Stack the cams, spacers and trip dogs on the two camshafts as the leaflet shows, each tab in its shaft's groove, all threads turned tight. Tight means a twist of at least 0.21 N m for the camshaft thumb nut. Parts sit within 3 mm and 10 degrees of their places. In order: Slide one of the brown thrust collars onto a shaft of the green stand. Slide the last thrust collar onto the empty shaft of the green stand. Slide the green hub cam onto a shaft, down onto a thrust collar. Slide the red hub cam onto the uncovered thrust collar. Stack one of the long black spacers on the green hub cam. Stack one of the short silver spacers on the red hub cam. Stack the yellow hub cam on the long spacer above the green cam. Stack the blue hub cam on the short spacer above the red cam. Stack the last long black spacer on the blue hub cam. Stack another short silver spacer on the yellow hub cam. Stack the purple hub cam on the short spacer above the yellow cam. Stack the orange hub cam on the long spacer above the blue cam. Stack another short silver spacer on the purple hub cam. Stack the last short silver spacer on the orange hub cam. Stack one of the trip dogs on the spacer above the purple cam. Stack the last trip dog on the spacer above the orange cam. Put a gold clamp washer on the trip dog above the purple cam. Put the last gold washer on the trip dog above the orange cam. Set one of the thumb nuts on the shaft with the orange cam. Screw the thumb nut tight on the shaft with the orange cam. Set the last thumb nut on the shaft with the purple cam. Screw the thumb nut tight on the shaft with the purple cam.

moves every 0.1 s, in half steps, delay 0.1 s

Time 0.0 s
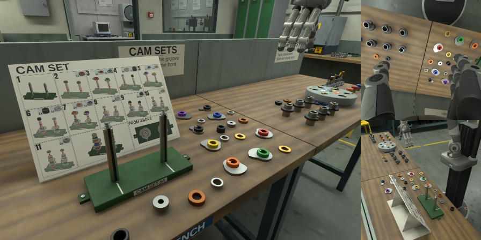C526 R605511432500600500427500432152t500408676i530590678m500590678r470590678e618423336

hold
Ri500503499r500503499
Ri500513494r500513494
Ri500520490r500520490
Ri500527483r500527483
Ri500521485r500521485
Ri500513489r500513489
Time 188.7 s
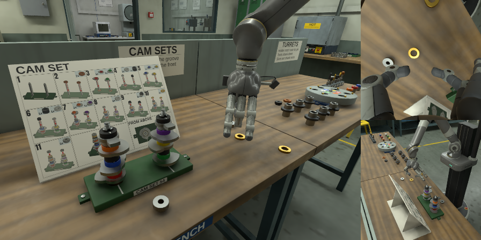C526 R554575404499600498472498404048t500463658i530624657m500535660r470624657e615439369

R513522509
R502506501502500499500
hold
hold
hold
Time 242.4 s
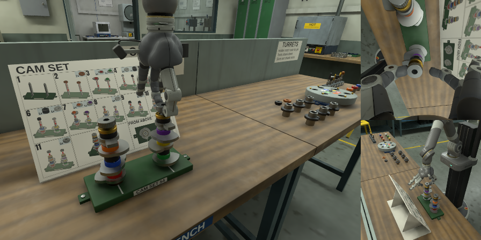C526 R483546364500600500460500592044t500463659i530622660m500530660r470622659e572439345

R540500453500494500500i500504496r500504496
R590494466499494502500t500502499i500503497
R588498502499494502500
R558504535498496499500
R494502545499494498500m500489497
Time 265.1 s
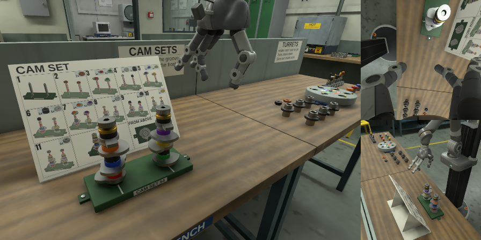C526 R524527374500600500435500576070t500452674i530620661m500546676r470623659e602422324

hold
hold
hold
hold
hold
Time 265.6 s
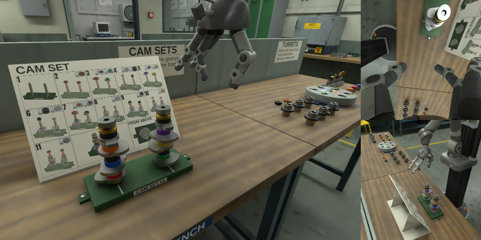C526 R524527374500600500435500576070t500452674i530620661m500546676r470623659e602422324

done
